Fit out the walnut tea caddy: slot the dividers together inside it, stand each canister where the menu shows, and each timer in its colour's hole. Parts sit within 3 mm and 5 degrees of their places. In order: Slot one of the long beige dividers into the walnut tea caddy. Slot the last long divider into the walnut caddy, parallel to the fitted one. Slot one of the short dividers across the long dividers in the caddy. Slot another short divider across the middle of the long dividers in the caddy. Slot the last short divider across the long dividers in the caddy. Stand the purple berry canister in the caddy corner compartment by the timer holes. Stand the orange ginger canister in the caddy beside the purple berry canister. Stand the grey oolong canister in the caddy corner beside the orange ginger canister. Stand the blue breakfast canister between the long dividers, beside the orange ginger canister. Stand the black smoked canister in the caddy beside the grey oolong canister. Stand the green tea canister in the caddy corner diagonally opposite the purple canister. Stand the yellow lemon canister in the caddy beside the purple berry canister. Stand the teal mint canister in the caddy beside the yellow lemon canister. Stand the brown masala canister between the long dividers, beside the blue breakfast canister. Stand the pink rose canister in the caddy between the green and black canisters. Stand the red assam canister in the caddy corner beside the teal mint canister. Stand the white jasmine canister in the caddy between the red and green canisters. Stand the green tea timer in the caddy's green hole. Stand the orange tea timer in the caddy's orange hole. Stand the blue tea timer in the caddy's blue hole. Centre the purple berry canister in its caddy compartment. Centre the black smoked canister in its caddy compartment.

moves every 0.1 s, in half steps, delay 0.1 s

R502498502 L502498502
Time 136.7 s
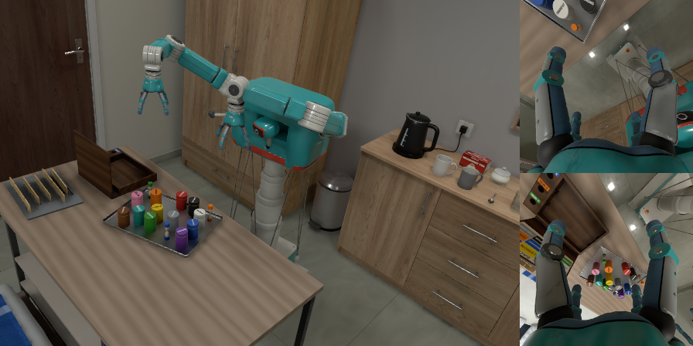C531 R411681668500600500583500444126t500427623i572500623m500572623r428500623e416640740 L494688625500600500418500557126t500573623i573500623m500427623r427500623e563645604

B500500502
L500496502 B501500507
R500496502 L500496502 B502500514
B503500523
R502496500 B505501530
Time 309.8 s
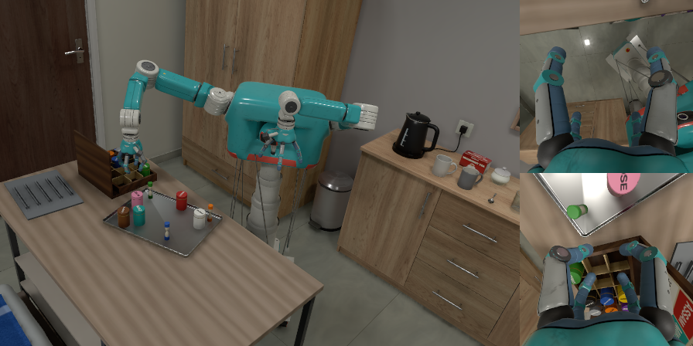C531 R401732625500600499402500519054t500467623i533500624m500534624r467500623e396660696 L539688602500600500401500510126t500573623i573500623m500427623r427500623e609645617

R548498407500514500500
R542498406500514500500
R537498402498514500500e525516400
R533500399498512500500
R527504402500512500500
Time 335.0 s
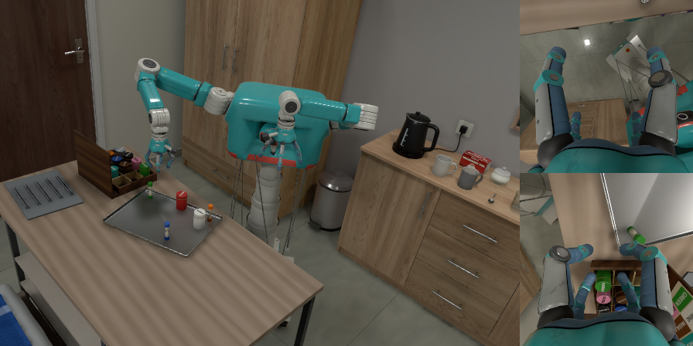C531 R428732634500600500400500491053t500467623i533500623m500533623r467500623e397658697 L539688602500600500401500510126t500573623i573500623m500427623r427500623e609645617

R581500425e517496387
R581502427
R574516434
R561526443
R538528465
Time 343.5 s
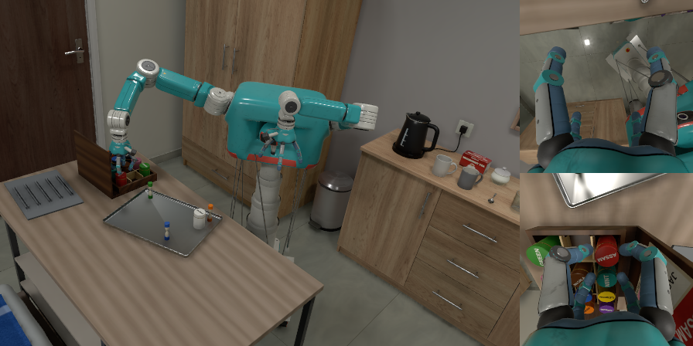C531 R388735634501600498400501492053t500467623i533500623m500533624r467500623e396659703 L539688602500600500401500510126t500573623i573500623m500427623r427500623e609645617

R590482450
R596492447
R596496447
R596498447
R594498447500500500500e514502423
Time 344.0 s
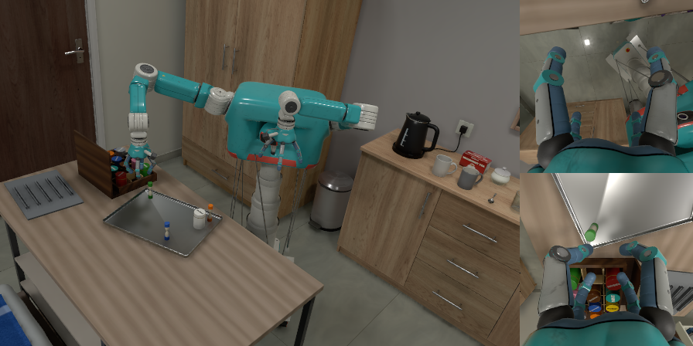C531 R412731620501600499400501492053t500467623i533500623m500533624r467500623e397661688 L539688602500600500401500510126t500573623i573500623m500427623r427500623e609645617

R596498447
R596496447
R594498449
R594498449500500500500
R596498447
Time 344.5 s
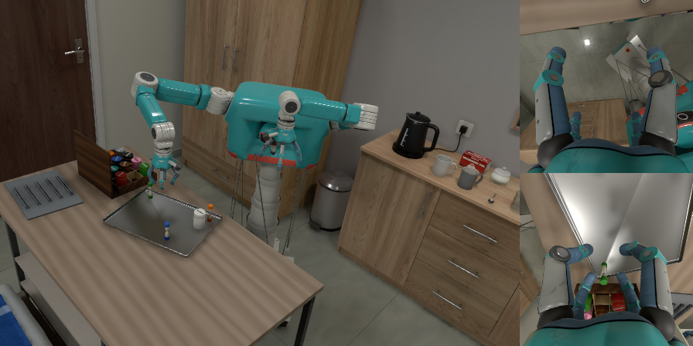C531 R438732606501600499400500492053t500467623i533500623m500533624r467500623e404663666 L539688601500600500401500510126t500573623i573500623m500427623r427500623e609645617

R598498447
R596500447e558506418
R594504449e562504423
R585514454
R570526462
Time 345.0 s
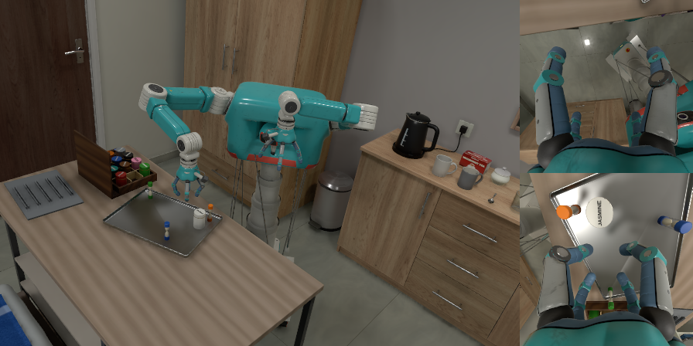C531 R463733591500600500400500491053t500467623i533500623m500533624r467500623e419665645 L539688601500600500401500510126t500573623i573500623m500427623r427500623e609645617

R541528478
R519522491
R504512499
R502506502
hold
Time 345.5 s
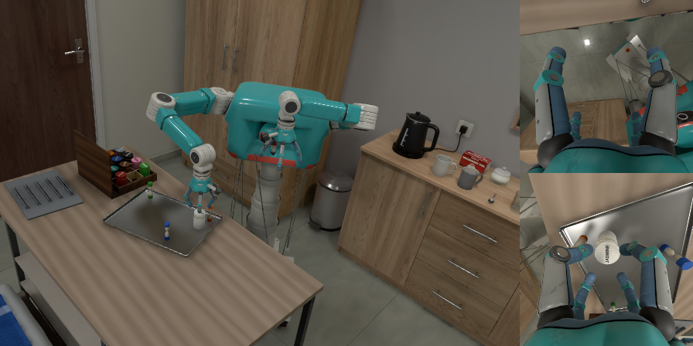C531 R471739587501600499400501492053t500467623i533500623m500533624r467500623e424669640 L539688602500600500401500510126t500573623i573500623m500427623r427500623e609645617

hold
hold
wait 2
R500506500
R500516498
R500530498
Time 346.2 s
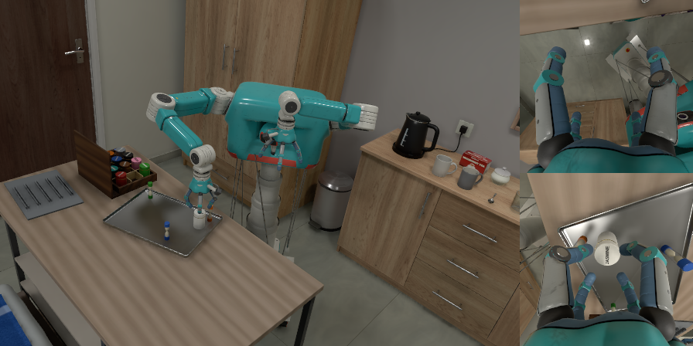C531 R471740587501600499400501491053t500467623i533500623m500533624r467500623e424670640 L539688601500600500401500510126t500573623i573500623m500427623r427500623e609645617

R500536500t500504500i495500500m500494500r505500500
R500530502t500505500i494500500
R500520502t500505500m500494500r505500500
R500508502t500505500i494500500m500493499r506500500
Rt500505500i494500500m500493500r506500500
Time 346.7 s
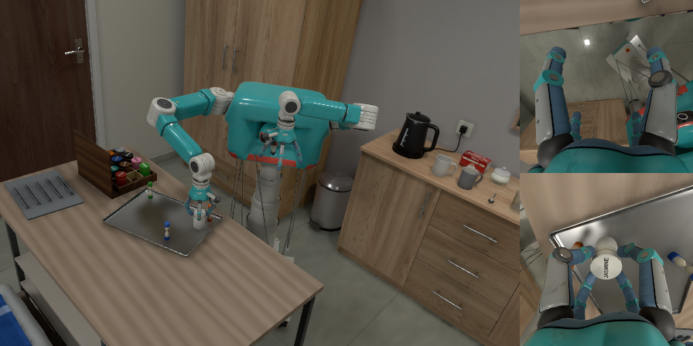C531 R471748586501600499400501491042t500472623i528500623m500527624r472500623e424673639 L539688601500600500401500510126t500573623i573500623m500427623r427500623e609645617

R500498502t500499500i499500500m500499500r503500500
Rt500505498i492500497m500491497r508500497
R500496502t500511495i484500493m500484492r515500493
R500486502t500515494i479500490m500478490r521500491
R500468502m500479490r520500491
R500442502m500480491
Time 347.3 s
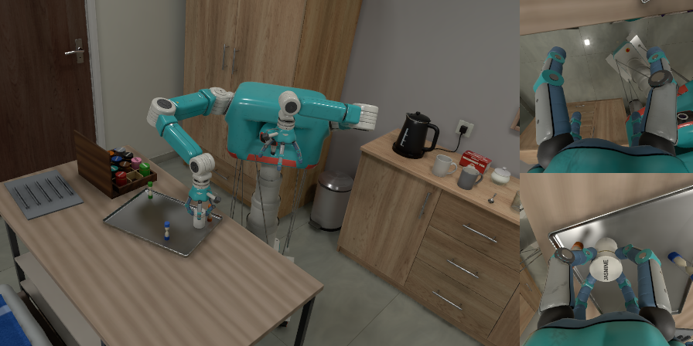C531 R471746586501600499400501492038t500474623i525500623m500525623r474500623e424672639 L539688601500600500401500510126t500573623i573500623m500427623r427500623e609645617

R500420502
R500410502
R495410507
R473420522
R449436541
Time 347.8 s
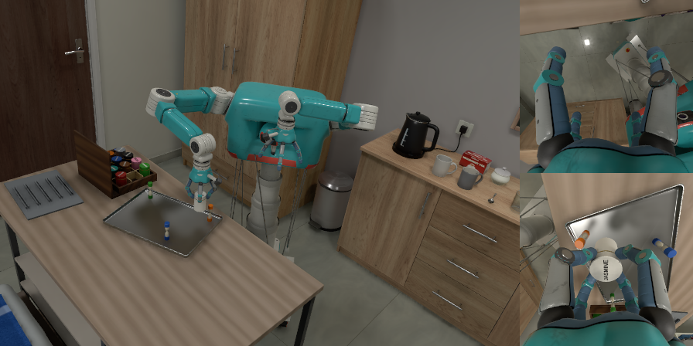C531 R469724588500600499400500491038t500474623i525500623m500525623r474500623e421662644 L539688601500600500401499510126t500573623i573500623m500427623r427500623e609645617

R429460558e444474566
R416480568e440480579
R413490570
R413496572
R413498572
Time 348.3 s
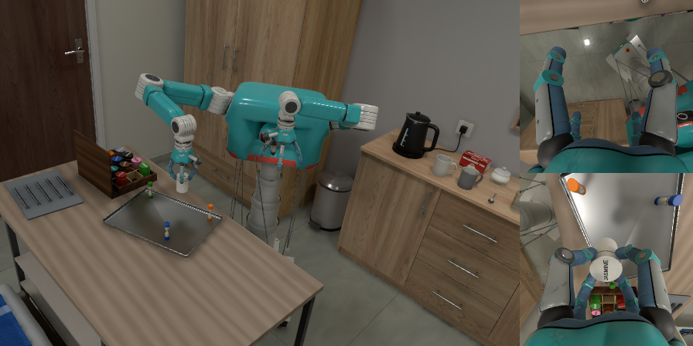C531 R447719605501600499400501492038t500474623i525500623m500525623r474500623e406658665 L539688601500600500401500510126t500573623i573500623m500427623r427500623e609645617

R413498572
R413496570
R413496570
R415496570
R413498570
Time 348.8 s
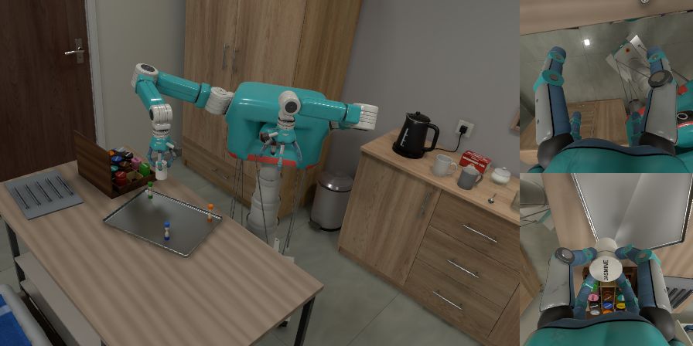C531 R424719624501600499400501491038t500474623i525500623m500525623r474500623e397657692 L539688601500600500401500510126t500573623i573500623m500427623r427500623e609645617

R413496570
R413498570
R413502570
R416510568
R433528555
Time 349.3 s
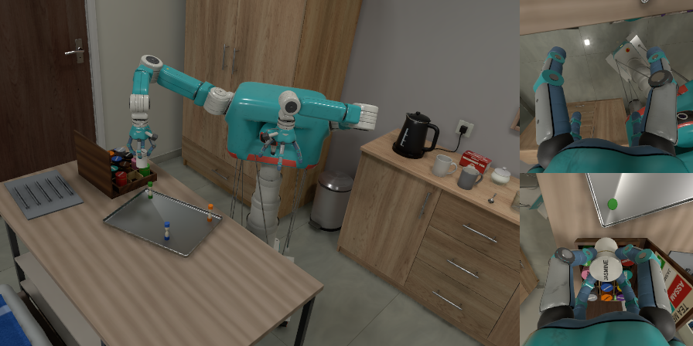C531 R400720642501600499400500491038t500474623i525500623m500525623r474500623e399656715 L539688602500600500401500510126t500573623i573500623m500427623r427500623e609645617

R451540541
R475538522
R491528507
R500516500
R500506500
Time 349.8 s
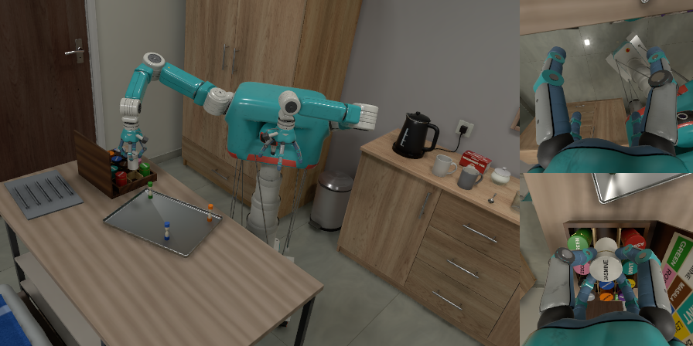C531 R393729647500600499400500491038t500474623i525500623m500525623r474500623e399656718 L539688602500600500401500510126t500573623i573500623m500427623r427500623e609645617

hold
hold
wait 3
R500506502
R500520502
R499540504500500498500
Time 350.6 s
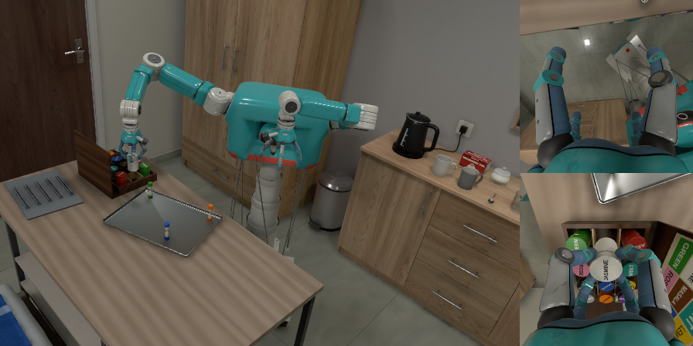C531 R393732647500600499400500492038t500474623i525500623m500525623r474500623e399656717 L539688602500600500401500510126t500573623i573500623m500427623r427500623e609645617

R498554502
R500560502
R500556502t500510496i485499494m500485494r515499494
R500540502t500504499i495500498m500495498r505500498
R500522500t500499500i501500500m500501500r499500500
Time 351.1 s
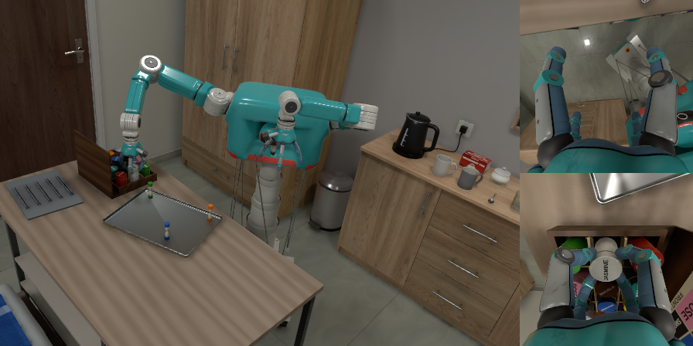C531 R393746647501600499400501492038t500473623i526500623m500525623r474500623e398658712 L539688601500600500401500510126t500573623i573500623m500427623r427500623e609645617

R500508502t500498500i502500500m500502500r498500500
Rt500497500i503500500m500503500r497500500
R500498502t500496500i504500500m500504500r496500500
hold
Ri503500500m500504500r497500500
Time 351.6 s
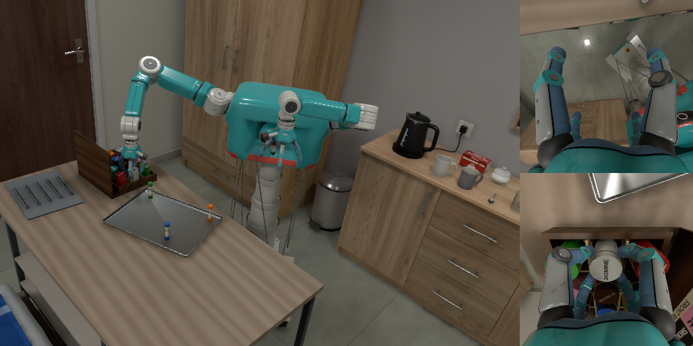C531 R393748648501600499400501492048t500468623i531500623m500530623r469500623e397658711 L539688602500600500401500510126t500573623i573500623m500427623r427500623e609645617

R500496500
R500486500
R502474500t500504500i496500500m500495500r505500500
R502458502t500511500i489500500m500489500r511500500
R502446500t500504499i494500498m500494498r506500498
R511438490t500502500i498500500m500497500r503500500e502500516
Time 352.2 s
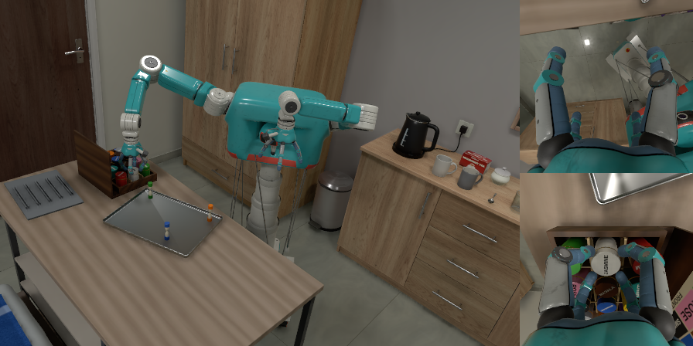C531 R393742647501600499400501491038t500474623i526500623m500526624r474500623e398657714 L539688601500600500401500510126t500573623i573500623m500427623r427500623e609645617

R525440476t500501500i498500500m500498500r502500500
R545454456t500507498i491500497m500490497r509500497
R560474439t500502500i498500500m500497500r502500500
R570490432500500502500t500502500i497500499m500497499r503500499
R570502432500500502500t500505498i492500497m500492497r508500497
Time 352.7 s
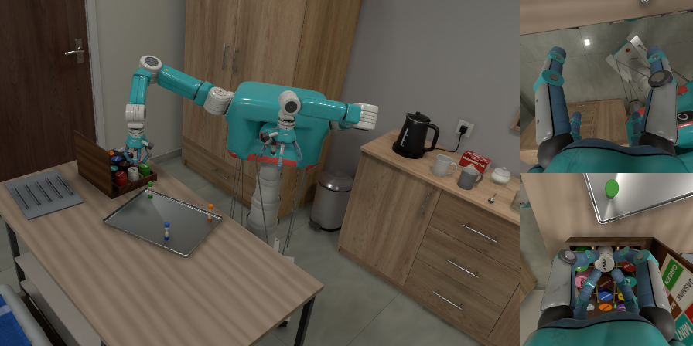C531 R404730637501600499400501491028t500478622i521500622m500520622r480500622e397658705 L539688601500600500401500510126t500573623i573500623m500427623r427500623e609645617

R561518441t500501500i500500501m500499500r501500500
R546530455t500505499i494500498m500493498r507500498
R527528476500500500500t500498501i502500501m500502501r498500501
R509520493t500504499i494500498m500495498r505500498
R500512500t500497502i505500503m500506503r494500503
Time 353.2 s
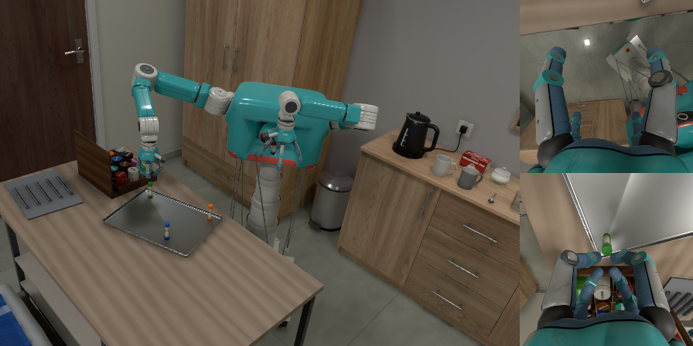C531 R416736625500600500400500491021t500481622i517500621m500515621r484500621e397660692 L539688601500600500401500510126t500573623i573500623m500427623r427500623e609645617

hold
R502500500
hold
Ri501500500m500502500
hold
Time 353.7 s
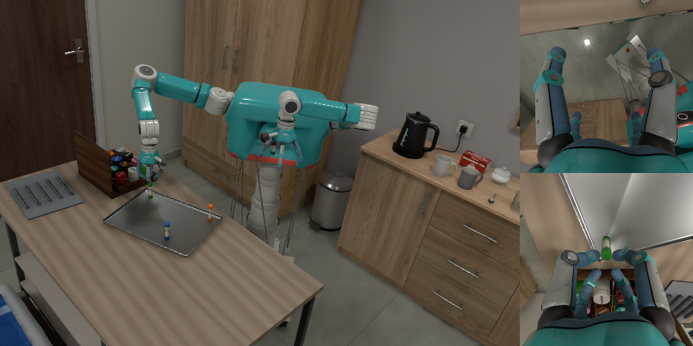C531 R416738625500600499400500491029t500479623i521500623m500521623r479500623e397661691 L539688601500600500401500510126t500573623i573500623m500427623r427500623e609645617

hold
R500504502
R502512502
R502522502
R500528500t500505500i495500500m500496500r505500500
R500524500t500506500m500495500
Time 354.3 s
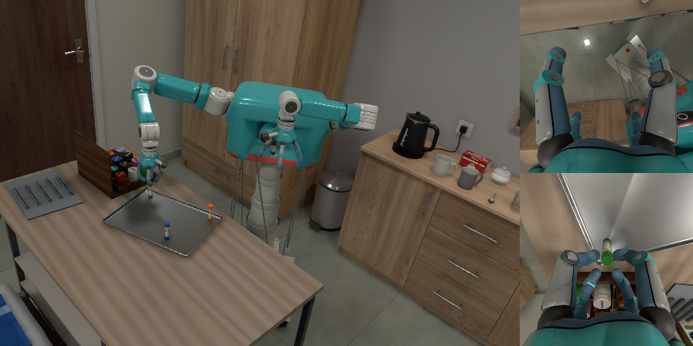C531 R417742624500600499400500491028t500480624i520500623m500521623r480500623e396662690 L539688601500600500401500510126t500573623i573500623m500427623r427500623e609645617

R500516502t500506500i495500500m500495500r506500500
Rt500506500i494500500m500495500r506500500
R500500502t500506500i494500500m500495500r506500500
Ri494500500m500494500r506500500
Rt500503497i495500497m500495497r505500497
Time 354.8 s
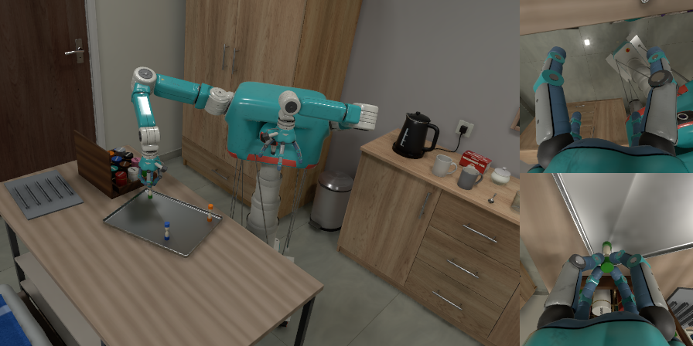C531 R417745624500600499400500491016t500487625i515500625m500516624r486500625e396663689 L539688602500600500401500510126t500573623i573500623m500427623r427500623e609645617

R500496502t500507495i490500494m500490494r510500494
R500486502t500510494i485500491m500486492r515500491
R500468500i486500492r514500492
R500444502
R500424502
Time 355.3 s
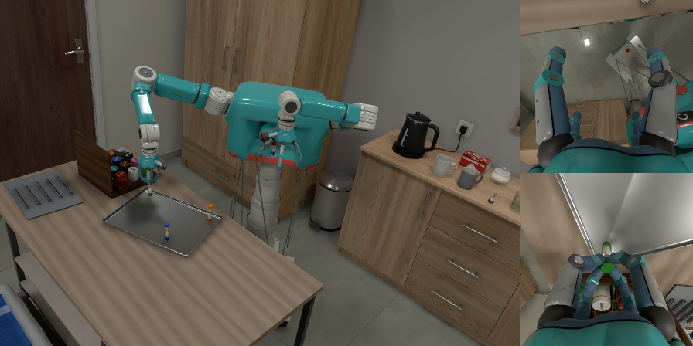C531 R417739624500600499400500491014t500488623i514500623m500515623r487500623e397661691 L539688601500600500401500510126t500573623i573500623m500427623r427500623e609645617

R500414502r513500493
R495414505
R473430522
R451448541
R429468558
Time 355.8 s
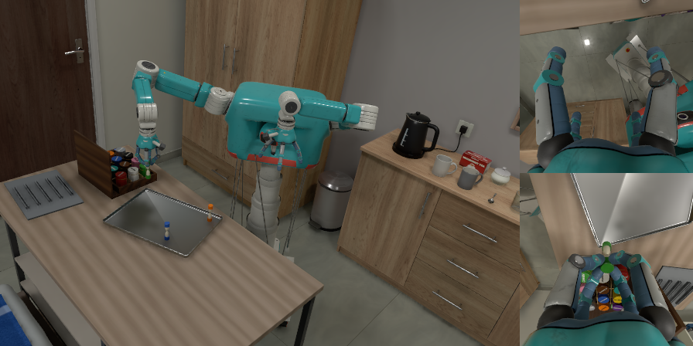C531 R411720629500600499400500491014t500488623i514500623m500515623r487500623e397657700 L539688601500600500401500510126t500573623i573500623m500427623r427500623e609645617

R416482566
R410492567
R410496565e508502559
R408498565
R408498563
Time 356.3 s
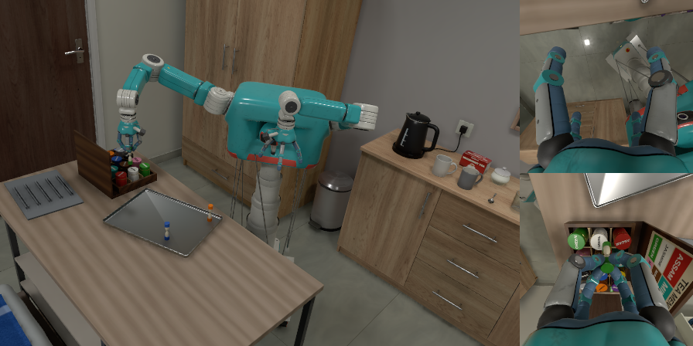C531 R387718645500600499400500491014t500488623i514500623m500515623r487500623e399657718 L539688602500600500401500510126t500573623i573500623m500427623r427500623e609645617

R408498565
R407496561
R405498559
R403498557
R405500557e495508495
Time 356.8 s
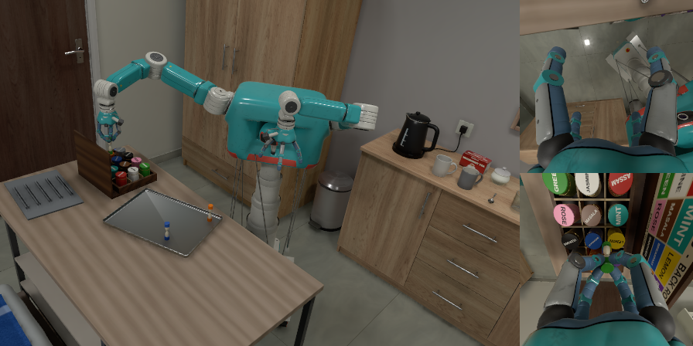C531 R362718662500600499400500492014t500488623i514500623m500515623r487500623e401656723 L539688602500600500401500510126t500573623i573500623m500427623r427500623e609645617

R406502553
R410514548
R419530545
R447546529
R476556513
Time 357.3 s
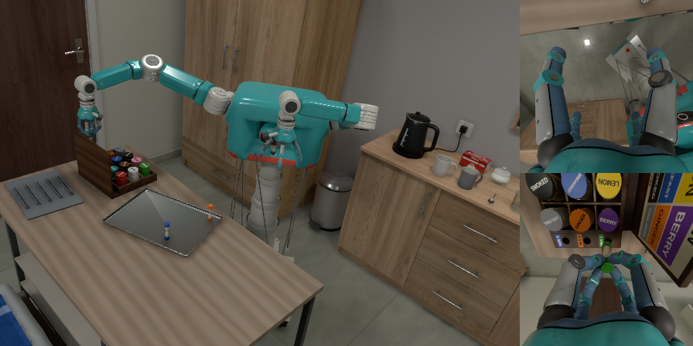C531 R340724673500600500400500491014t500488623i514500623m500515623r487500623e398658716 L539688602500600500401500510126t500573623i573500623m500427623r427500623e609645617

R493548505
R498532502
R502516502
R502506502
R500500500
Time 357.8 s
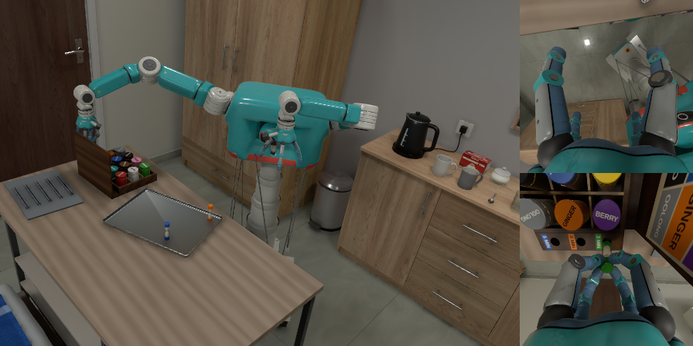C531 R340733674500600500400500491014t500488623i514500623m500515623r487500623e397659713 L539688602500600500401500510126t500573623i573500623m500427623r427500623e609645617

hold
hold
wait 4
R500502502
R500506502
R500514502
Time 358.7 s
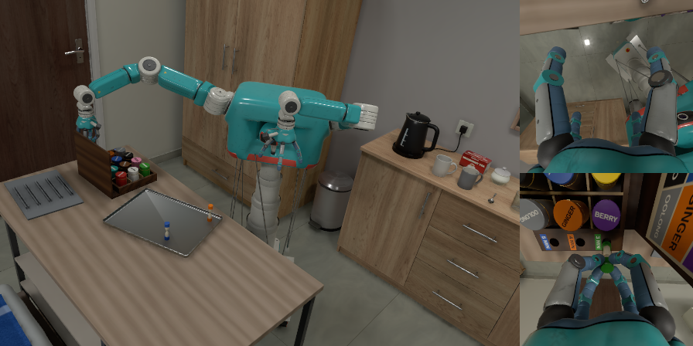C531 R339734674500600500400500491014t500488623i514500623m500515623r487500623e397659713 L539688602500600500401500510126t500573623i573500623m500427623r427500623e609645617

R500518502
R500518502
R500514502
hold
hold
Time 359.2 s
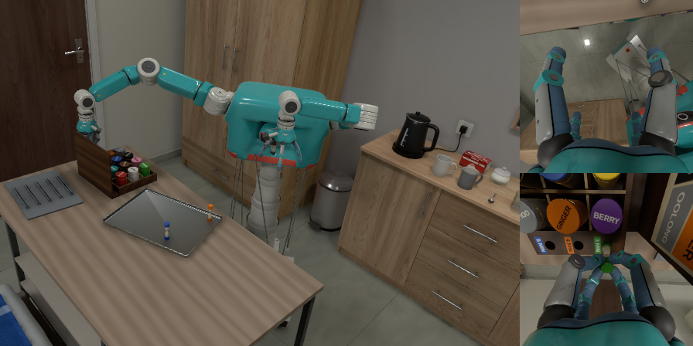C531 R339738674500600500400500491014t500488623i514500623m500515623r487500623e397660711 L539688602500600500401500510126t500573623i573500623m500427623r427500623e609645617

hold
R500504500
R500512500
R500522502
R500524502
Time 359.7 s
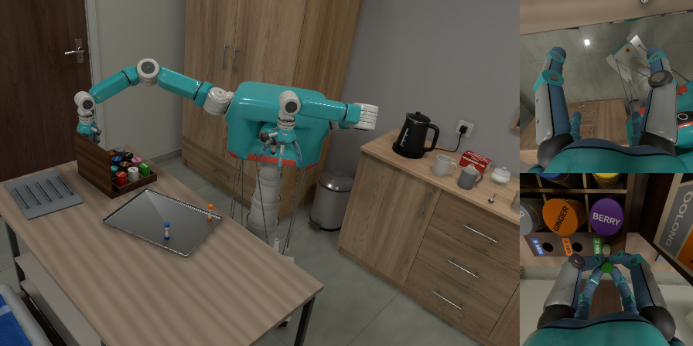C531 R339741674500600500400500491014t500488623i514500623m500515623r487500623e397660710 L539688602500600500401500510126t500573623i573500623m500427623r427500623e609645617

R500520502
R500514500
hold
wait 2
Rt500506497i490500495m500489495r510500495
R500496502t500502499i497500498m500496498r504500498
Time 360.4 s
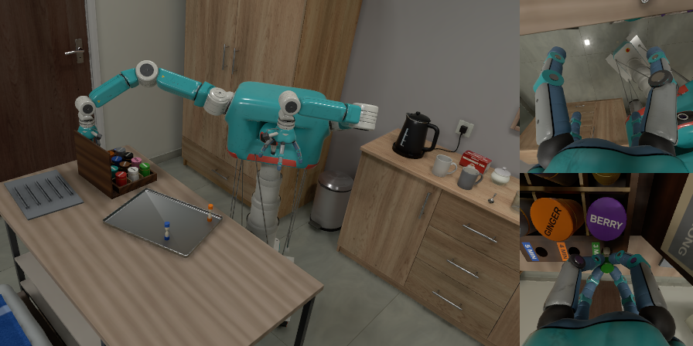C531 R339745674500600500400500491015t500487623i514500623m500515623r486500623e396661708 L539688602500600500401500510126t500573623i573500623m500427623r427500623e609645617

Rt500499500i501500500m500501500r499500500
Rt500498500i502500500m500502500r498500500
Rt500497500i503500500m500503500r497500500
R500496500t500496500i504500500m500504500r496500500
R500486500t500495500m500504500r496500500
R502474500i503500500m500502500r496500500
R508454499t500497500i503500500m500502500r497500500
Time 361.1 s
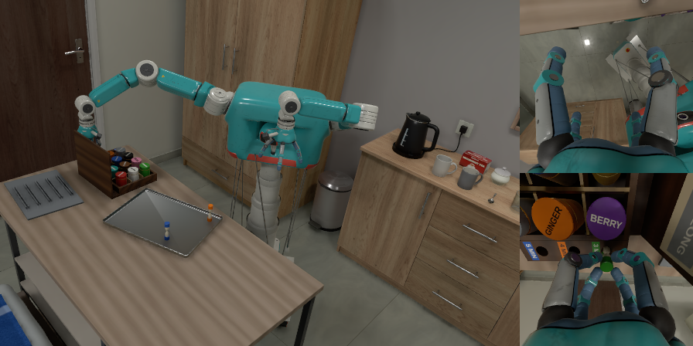C531 R339743674500600500400500491025t500481623i519500623m500520623r482500623e396660710 L539688601500600500401500510126t500573623i573500623m500427623r427500623e609645617

R517442494i502500500
R546444480
R572458466500502500500e513492549
R587474458500504500500e512496541
R595488455e508498527
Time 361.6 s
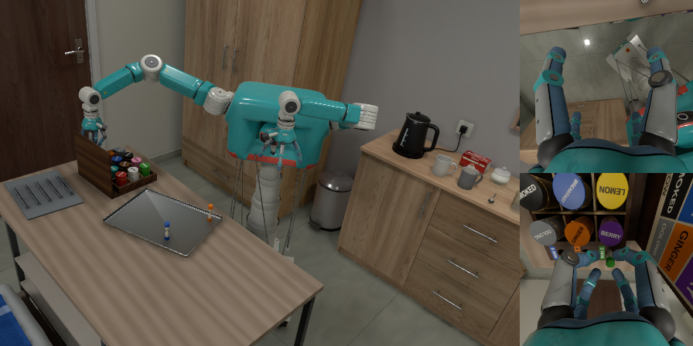C531 R351731668499600499400499492029t500479623i521500623m500521623r479500623e399658721 L539688602500600500401500510126t500573623i573500623m500427623r427500623e609645617

R597496455500504500500
R596498451
R597498453500504498500
R596498451
R596498451500504498500
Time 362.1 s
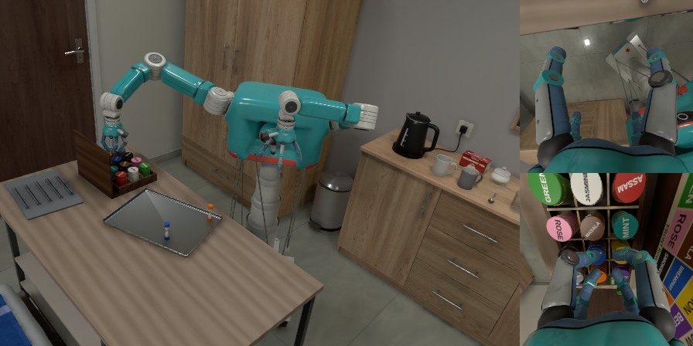C531 R377730655500600499400500495029t500479623i521500623m500521623r479500623e400657721 L539688602500600500401500510126t500573623i573500623m500427623r427500623e609645617

R596498451500504500500
R596498451
R594498451500504500500
R594498449
R594498449500504498500
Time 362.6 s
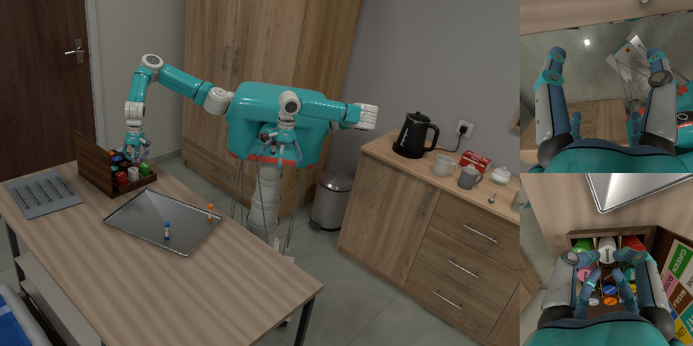C531 R403730642499600500400499498029t500479623i521500623m500521623r479500623e398657711 L539688602500600500401500510126t500573623i573500623m500427623r427500623e609645617

R594498449
R594498449500504500500
R594498447e503502415
R594498447500504498500e510498410
R594496447
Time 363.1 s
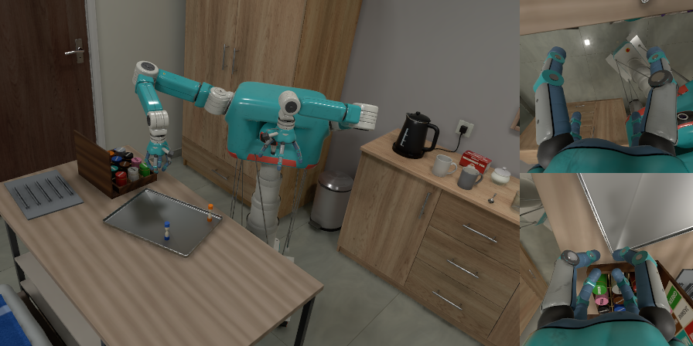C531 R428730628500600500400500501029t500479623i521500623m500521623r479500623e398658689 L539688602500600500401500510126t500573623i573500623m500427623r427500623e609645617

R592498447498504500500
R594498445
R594498445500502500500
R594496447500504498500e546502407
R592498447e553500412
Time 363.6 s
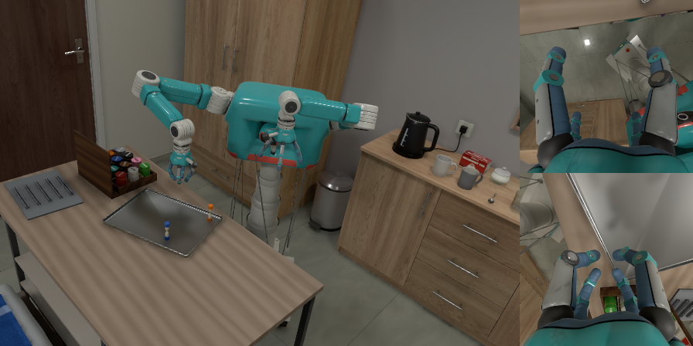C531 R453730613500600500400500504029t500479623i521500623m500521623r479500623e407659663 L539688601500600500401500510126t500573623i573500623m500427623r427500623e609645617

R592500445498502500500e561502413
R590506448500502500500
R580516453
R567526461500502500500
R541526476
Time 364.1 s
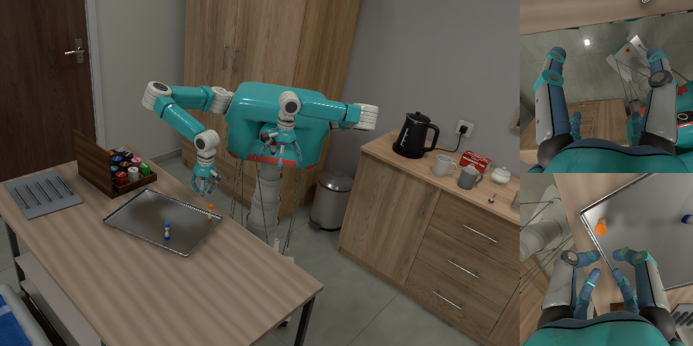C531 R476733599500600500400500506029t500479623i521500623m500521623r479500623e423662642 L539688601500600500401500510126t500573623i573500623m500427623r427500623e609645617

R517522490
R504512497
R500506502
R500500502
hold
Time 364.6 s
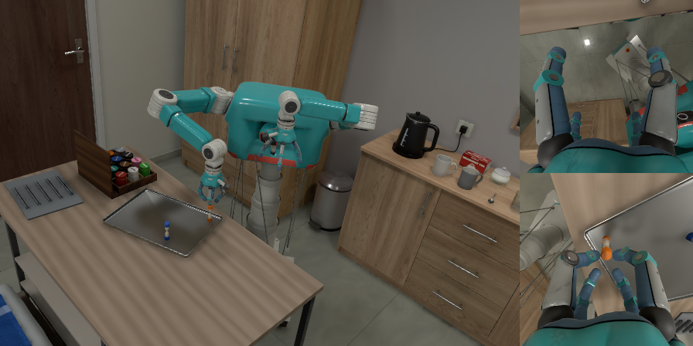C531 R480738597500600500400500507029t500479623i521500623m500521623r479500623e425665640 L539688601500600500401500510126t500573623i573500623m500427623r427500623e609645617

hold
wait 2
R500504502
R500512502
R500522502
R500528500t500505500i495500500m500496500r505500500
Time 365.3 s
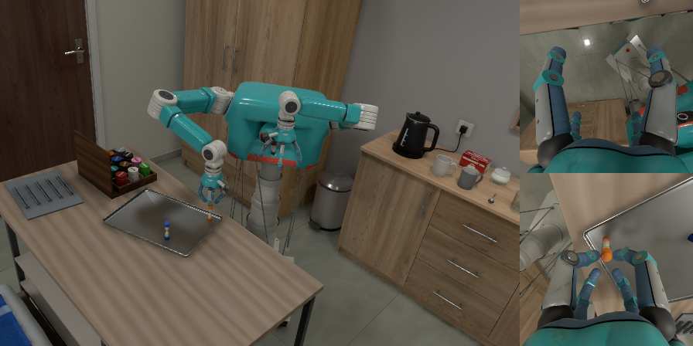C531 R480740597500600500400500507029t500479623i521500623m500521623r479500623e425666639 L539688601500600500401500510126t500573623i573500623m500427623r427500623e609645617

R500524500m500495500
R500516502t500505500i495500500m500495500r506500500
Rt500505500i494500500m500495500r506500500
R500500502t500505500i494500500m500495500r506500500
Rt500505500i494500500m500494500r506500500
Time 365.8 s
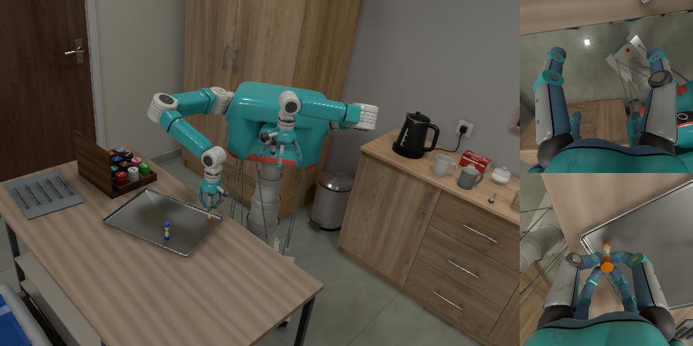C531 R480745596500600500400500507017t500486624i515500624m500516624r485500624e425668639 L539688601500600500401500510126t500573623i573500623m500427623r427500623e609645617

Rt500503498i495500497m500495497r505500497
R500496502t500506496i490500494m500490494r510500494
R500486502t500510494i485500491m500486492r515500491
R500468502t500509495i486500492
R500444502
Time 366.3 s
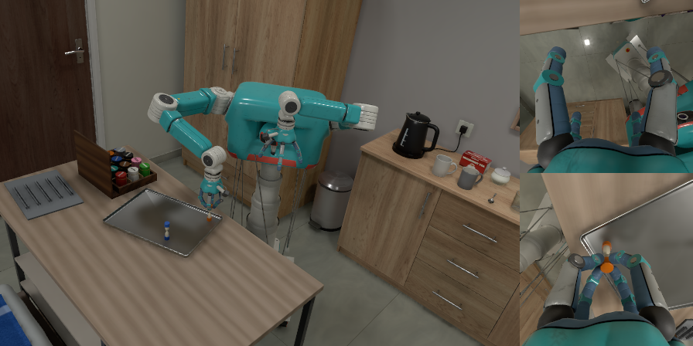C531 R480743596500600500400500507014t500487623i514500623m500514623r487500623e425667639 L539688601500600500401500510126t500573623i573500623m500427623r427500623e609645617

R500424502i487500493
R500412502e498452514
R495410507
R474422520500502500500
R450438535500504500500
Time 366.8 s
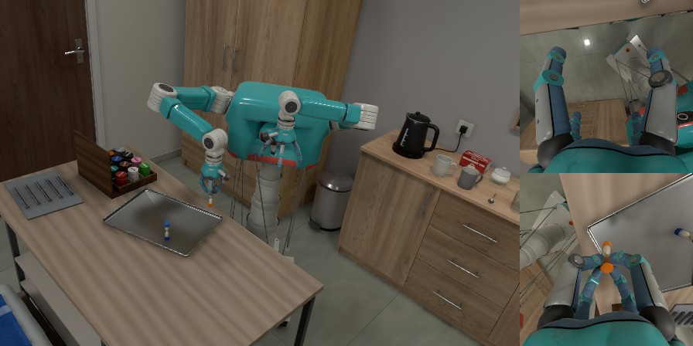C531 R479723597500600500400500507014t500487623i514500623m500514623r487500623e423656644 L539688601500600500401499510126t500573623i573500623m500427623r427500623e609645617

R428460550500504500500
R415478560500504500500
R410490565500504500500
R410494565500504500500
R410498563500504500500
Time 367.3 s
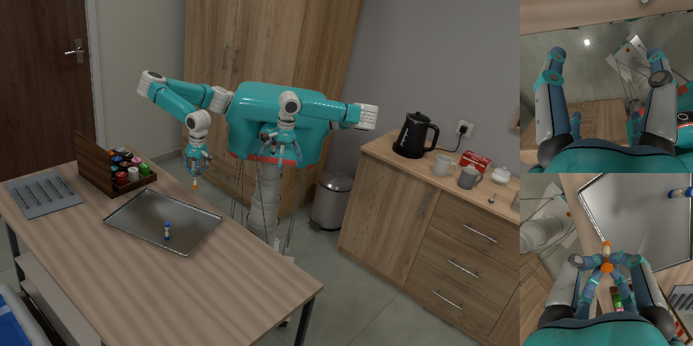C531 R458716611500600499401500511014t500487623i514500623m500514623r487500623e406654666 L539688601500600500401500510126t500573623i573500623m500427623r427500623e609645617

R410498563500504500500
R410498565502504500500
R410496563502504502500
R410498563500504502500
R410498563500504500500
